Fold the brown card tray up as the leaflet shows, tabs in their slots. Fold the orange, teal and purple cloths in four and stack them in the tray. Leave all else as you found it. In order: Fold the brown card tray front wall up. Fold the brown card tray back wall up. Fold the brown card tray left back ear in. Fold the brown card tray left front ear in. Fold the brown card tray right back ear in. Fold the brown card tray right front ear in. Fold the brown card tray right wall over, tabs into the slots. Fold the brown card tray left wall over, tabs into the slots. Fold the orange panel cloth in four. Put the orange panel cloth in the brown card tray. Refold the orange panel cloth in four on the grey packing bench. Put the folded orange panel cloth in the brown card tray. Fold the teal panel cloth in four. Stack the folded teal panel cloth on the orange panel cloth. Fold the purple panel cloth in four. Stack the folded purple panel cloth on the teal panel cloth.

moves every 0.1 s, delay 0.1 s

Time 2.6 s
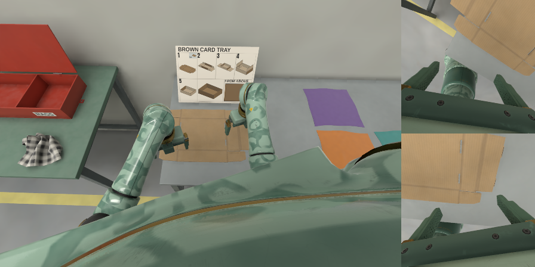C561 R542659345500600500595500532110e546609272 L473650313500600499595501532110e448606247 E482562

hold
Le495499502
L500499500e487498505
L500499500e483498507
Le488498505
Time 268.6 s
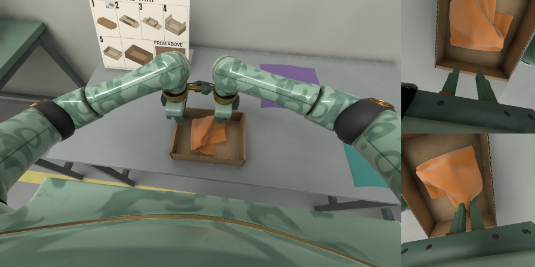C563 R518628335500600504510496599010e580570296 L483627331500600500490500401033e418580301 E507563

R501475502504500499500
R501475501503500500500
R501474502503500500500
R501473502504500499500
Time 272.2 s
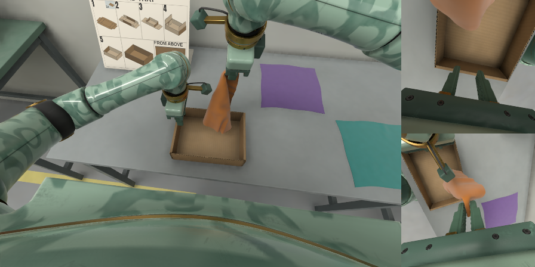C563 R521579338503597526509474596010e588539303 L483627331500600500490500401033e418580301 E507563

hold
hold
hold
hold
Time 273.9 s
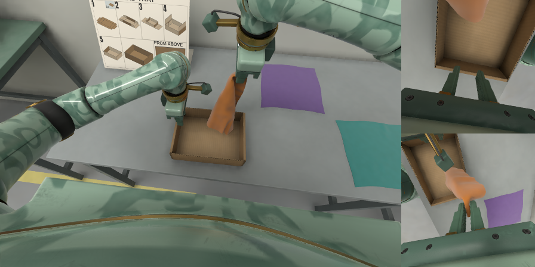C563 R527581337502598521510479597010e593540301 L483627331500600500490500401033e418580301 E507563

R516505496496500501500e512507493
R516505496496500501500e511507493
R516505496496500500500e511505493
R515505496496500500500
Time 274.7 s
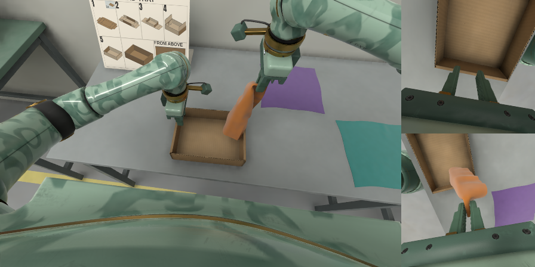C563 R541586334501600509510490599010e604544295 L483627331500600500490500401033e418580301 E507563

hold
hold
hold
hold
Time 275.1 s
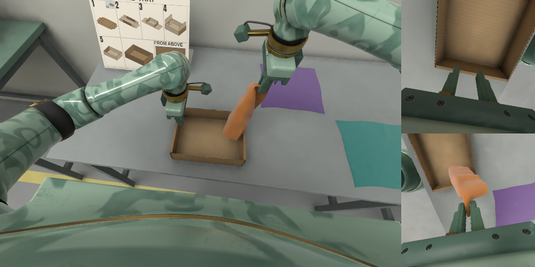C563 R542587334501600509510491599010e604544294 L483627331500600500490500401033e419580301 E507563

B500498500
B500492500
B500484500
B500475500
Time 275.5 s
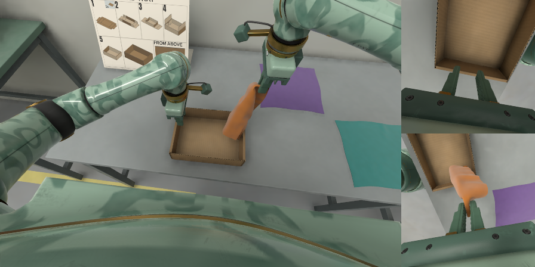C563 R542587334501600509510491599010e605544294 L484627331500600500490500401033e419580301 E507563

B500467500
B500460500
B500454500
B500449500
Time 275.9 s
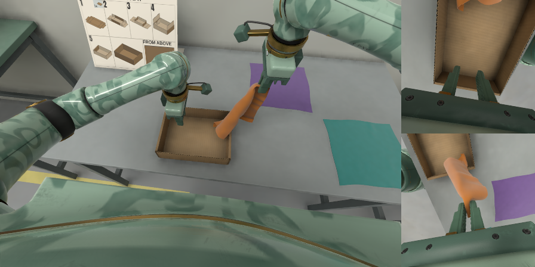C563 R542587334501600509510491599010e604544294 L484627331500600500490500401033e419580301 E507563

B500445500
B500443500
B500443500
B500444500
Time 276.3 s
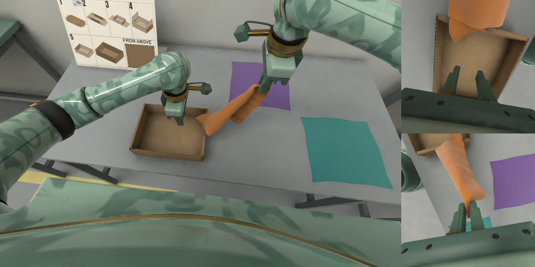C563 R542587334501600509510491599010e604544294 L483627331500600500490500401033e418580301 E507563

B500447500
B500450499
B500455499
B500461500
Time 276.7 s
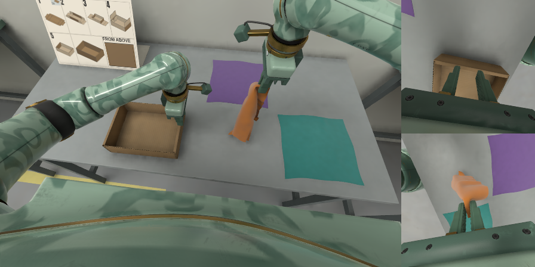C563 R542587334501600509510491599010e604544294 L483627331500600500490500401033e418580301 E507563

B500468500
B500477500
B500486500
B500494500
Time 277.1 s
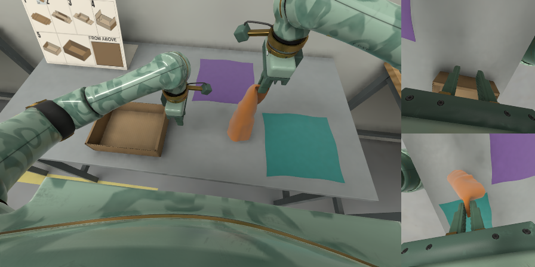C563 R542587334501600509510491599010e603544294 L483627331500600500490500401033e418580301 E507563

hold
hold
hold
hold
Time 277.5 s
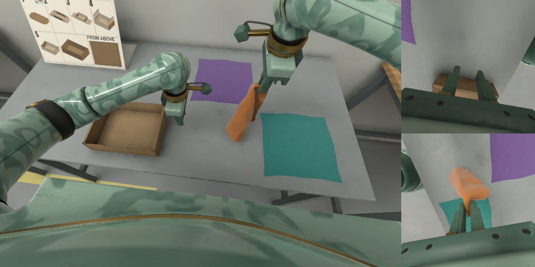C563 R542587334501600509510491599010e604544294 L483627331500600500490500401033e419580301 E507563

hold
hold
hold
hold
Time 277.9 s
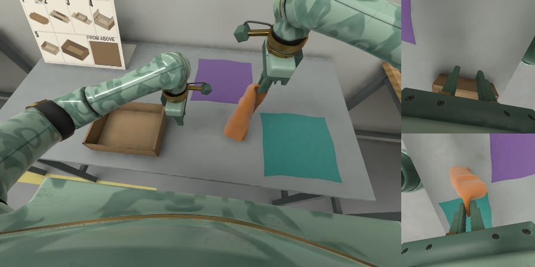C563 R542587334501600509510491599010e604544294 L483627331500600500490500401033e419580301 E507563

hold
hold
hold
hold
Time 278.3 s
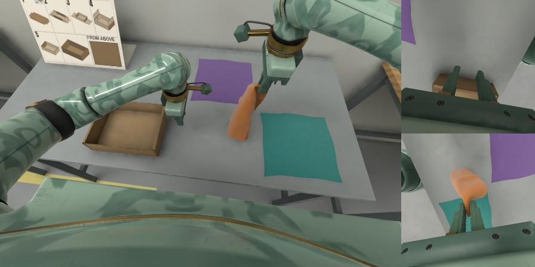C563 R542587334501600509510491599010e604544294 L483627331500600500490500401033e418580301 E507563

hold
hold
hold
hold
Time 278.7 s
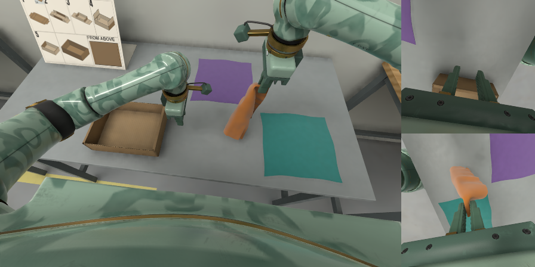C563 R542587334501600509510491599010e604544294 L483627331500600500490500401033e418580301 E507563

hold
hold
hold
hold
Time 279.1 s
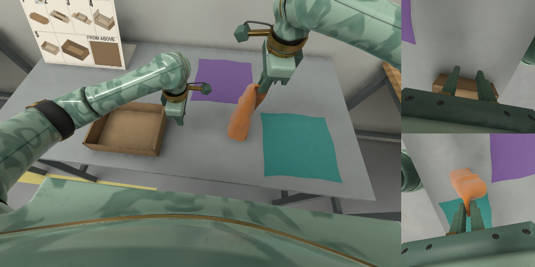C563 R542587334501600509510491599010e604544294 L483627331500600500490500401033e418580301 E507563

hold
hold
hold
hold
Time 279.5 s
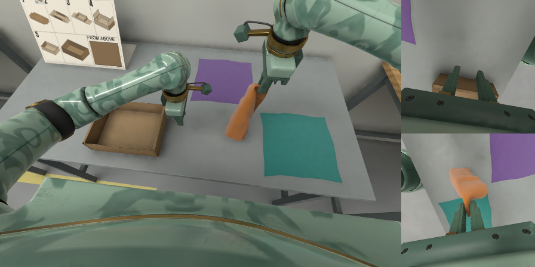C563 R542587334501600509510491599010e604544294 L483627331500600500490500401033e418580301 E507563

hold
hold
hold
hold
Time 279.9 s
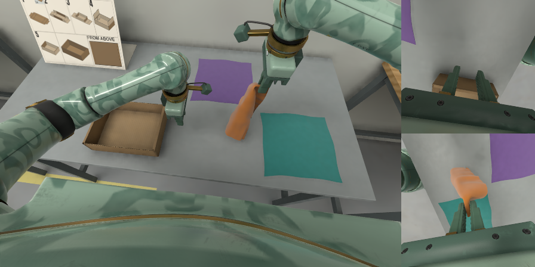C563 R542587334501600509510491599010e604544294 L483627331500600500490500401033e418580301 E507563

hold
R492491499502500500500 L485499502
R484482498503500500500 L470498504
R479480497504500499500 L463497504
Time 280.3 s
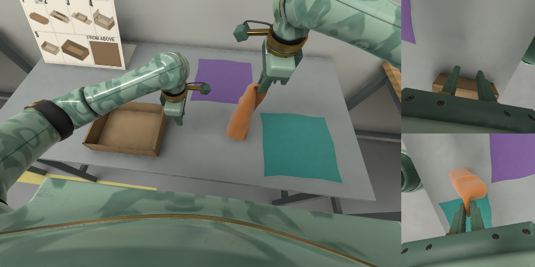C563 R540585333501600510510490599010e603543295 L481627332500600500490500401033e416580300 E507563

R479482497504500499500 L463497504
R480486498504500500500 L465498505
R481490499503500500500 L466498505
R479495498502500500500 L468498504e479496488
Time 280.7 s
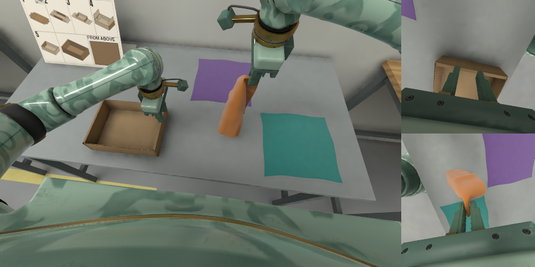C563 R532578332502599516510484598010e598537299 L465626334500600500490500401033e404577296 E507563

R476498497 L470498504
R475499497 L473498503
R474499497 L476498503
R472500497e476500508 L479499502
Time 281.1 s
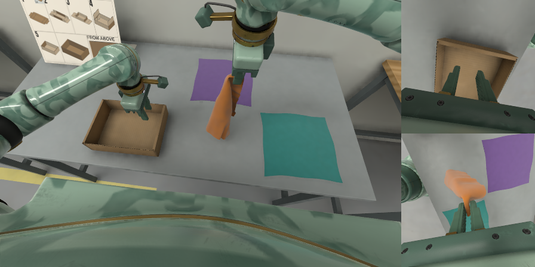C563 R522576331502598517510483598010e590534303 L452625335500600500490500401033e395574291 E507563

R471500497e473501508 L483499502500500501503
R471500497e473500507 L488499502
R471500497 L493499501500500500500
R471500497 L497499500
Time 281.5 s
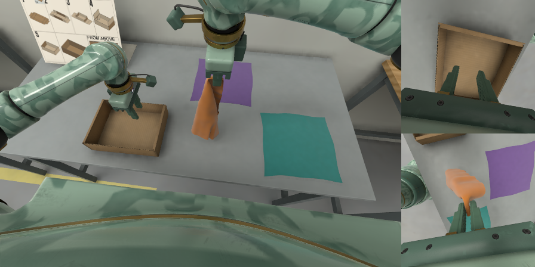C563 R509577330502599517510483598010e578534306 L445625336500600500490500401036e391572288 E507563

R472500497
R473500497
R475500498
R477500498
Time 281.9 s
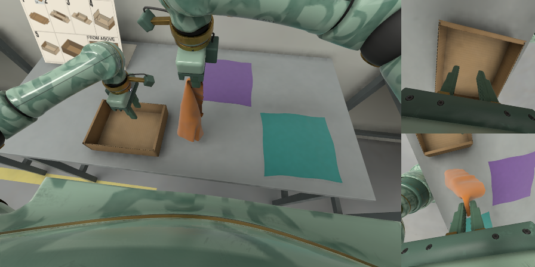C563 R496577329502599517510483598010e566533308 L444625336500600500490500401036e391572288 E507563

R479500498
R483500498
R487500499e488504499
R491501499
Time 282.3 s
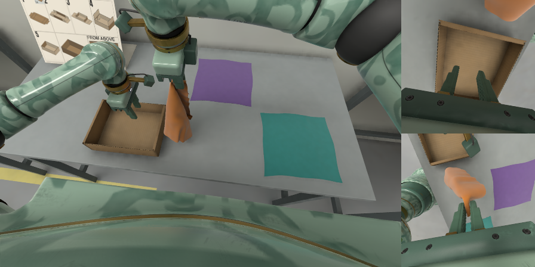C563 R487577328502599517510483598010e558532308 L444625336500600500490500401036e391572288 E507563

R494501499
R497503499
R501504499
R503506499
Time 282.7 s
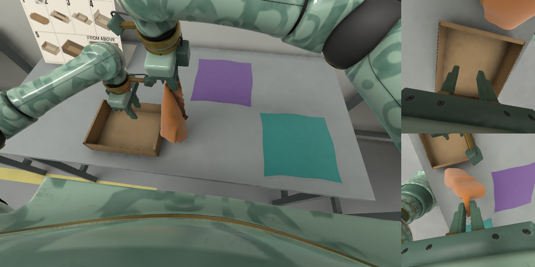C563 R484579328502599517510483598010e555534308 L444625336500600500490500401036e391572288 E507563

R504507499
R505508499
R506509498
R509508499500500502500
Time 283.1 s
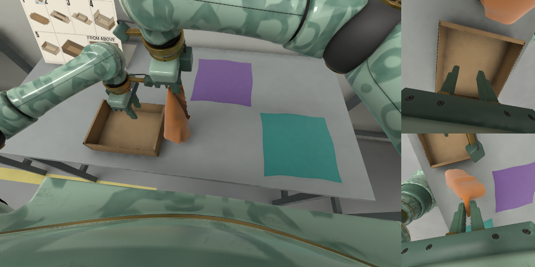C563 R486582328502599517510483598010e556536308 L444625336500600500490500401036e391572288 E507563

R512506500500500504500
R517506501499500504500
R521506502499499504500
R524506502499499505500
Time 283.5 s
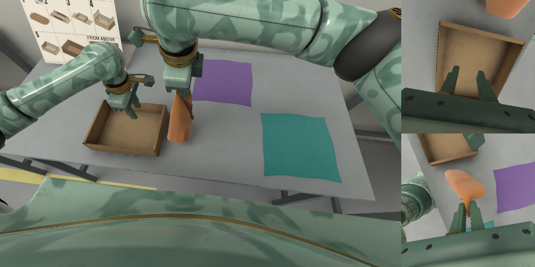C563 R491585328497599517511484598010e564540308 L444625336500600500490500401036e391572288 E507563

R526506502499500505500e532517494
R526507502499500504500
R525509502499500504500
R524511502
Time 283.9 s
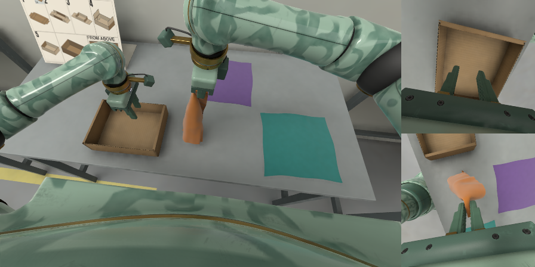C563 R502588330490598515511486598010e577547305 L444625336500600500490500401036e390572288 E507563

R524513501
R524516501
R524518502 L501500500
R523520501 L503500500
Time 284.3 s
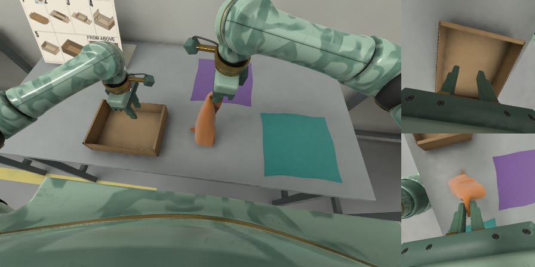C563 R513594331488598515511486598010e588552301 L444625336500600500490500401036e391572288 E507563

R523521501 L504499500
R523522501e517520484 L505499500
R521523501e515519484 L507500500
R520524501 L508500499
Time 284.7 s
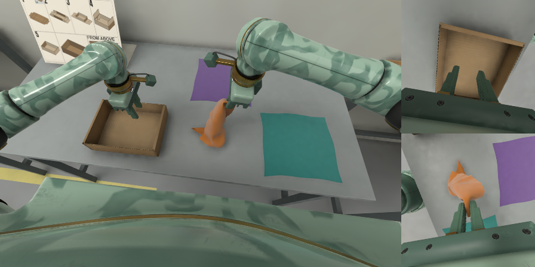C563 R523603332488598515511486598010e596559295 L445625337500600500490500401036e392573288 E507563

R520524501 L508499500
R519525501 L509499500
R519526501 L511500500
R519526501 L512500500
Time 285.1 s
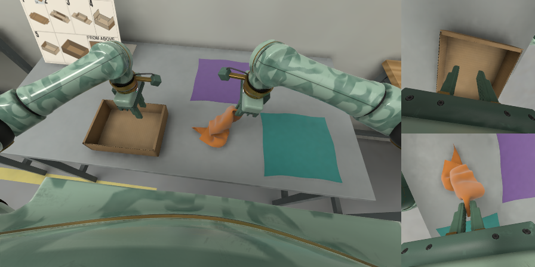C563 R532614333488598515511486598010e601566288 L449625337500600500490500401036e394573290 E507563

R517525501 L512499500
R516524501 L513499500
R514523501 L513500500
R513522501499500499500 L514500501
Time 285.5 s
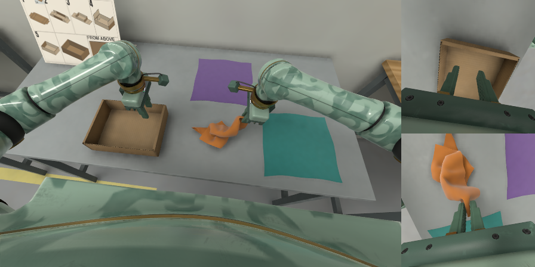C563 R539626333488598515511486598010e605571282 L454625337500600500490500401036e398574293 E507563

R512520501497500498500 L515499501
R511520501496500497500 L515499500
R511519500496500497500 L515500500
R511518500497500496500 L516500500
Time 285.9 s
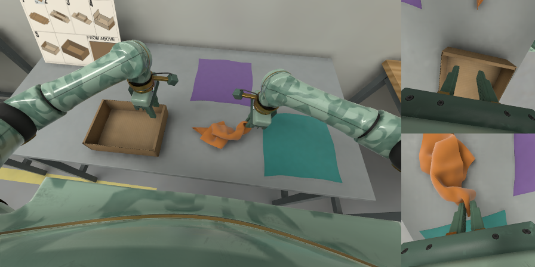C563 R545635334491599511511490599010e604574280 L461625337500600500490500401036e402575296 E507563

R510517500497500496500 L517499501e514505505
R509516500496500497500 L517499501
R508516501496500497500 L516500500
R507515501496500496500 L517499500
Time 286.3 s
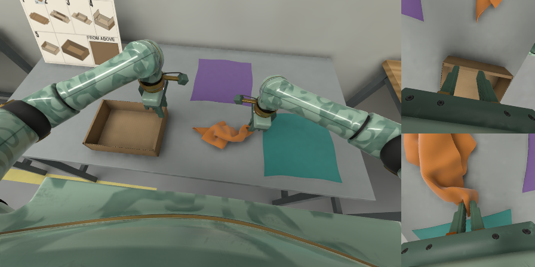C563 R549643335496600505511495599010e602576281 L468625338500600500490500401036e408577298 E507563

R505512501497500497500 L516499500
R503506501498500498500 L509500500
R501502500 L503499500
hold
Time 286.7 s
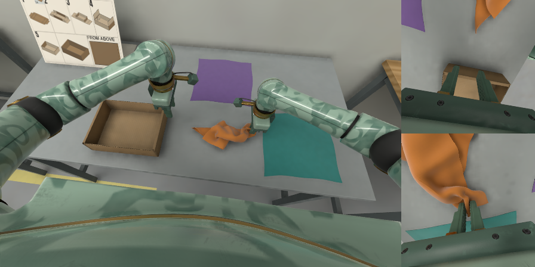C563 R552649335500600500510500599010e599577282 L474625338500600500490500401036e413577301 E507563

hold
L506503496500493500500
L512506493500487500500
L515506492500485499500
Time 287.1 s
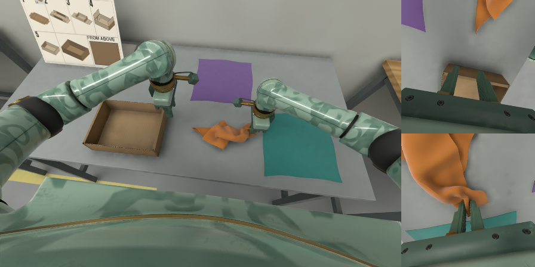C563 R552649335501600500510500599010e599577282 L475625338500600500494500400036e414578301 E507563

L515505492500484499500
L514505493500484500500
L514506493500484500500
L515506492500484500500
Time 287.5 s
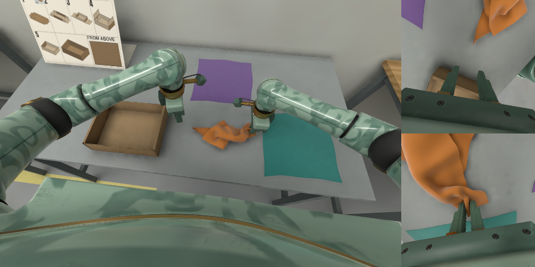C563 R552649335501600500510500599010e599577282 L482628335500600500518500402036e418579302 E507563

L515506492500485500500
L514506492500485499500e511507498
L514505492499484499500e511507498
L514505492500484500500
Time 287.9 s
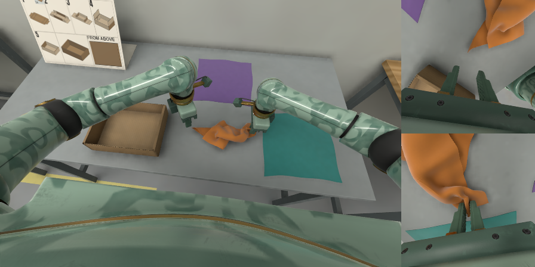C563 R552649335500600500510500599010e599577282 L488631331500600500541500409036e422581301 E507563

L515506492500485500500
L515506492500485500500
L514506492500484500500
L514506492500484499500
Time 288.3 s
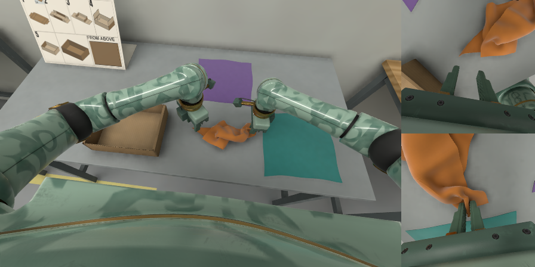C563 R552648335501600500510500599010e599577282 L494634328499600500561500421036e428583301 E507563

L514506492500485499500
L514505493500485500500
L513505493500486500500
L509503496500491500500
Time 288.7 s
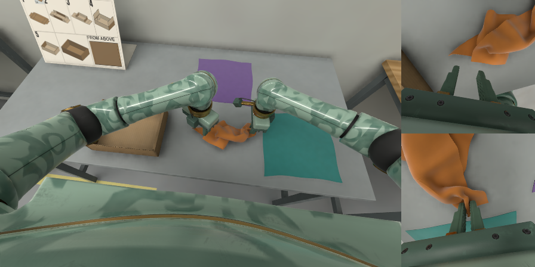C563 R552648335501600500510500599010e599577282 L501637325500600500578500438036e433585301 E507563

hold
L500499499
hold
L500500499500500499500
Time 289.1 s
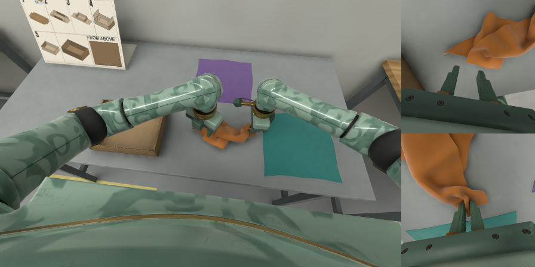C563 R552648335500600500510500599010e599577282 L503637324500600500583500445036e435586300 E507563

L502505498499500498500
L503510497498500497500
L503512497498500497500
L503512496498500497500
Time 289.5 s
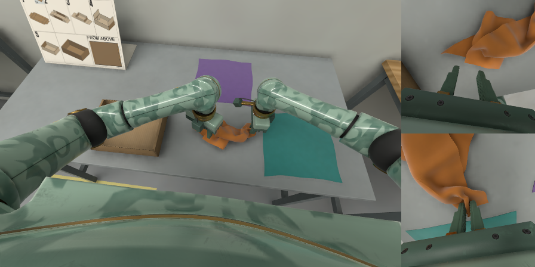C563 R552649335500600500510500599010e599577282 L503640323502600499583497445036e435587299 E507563

L504512496498500497500
L504512496498500497500
L503512496499500497500
L503512496499500497500
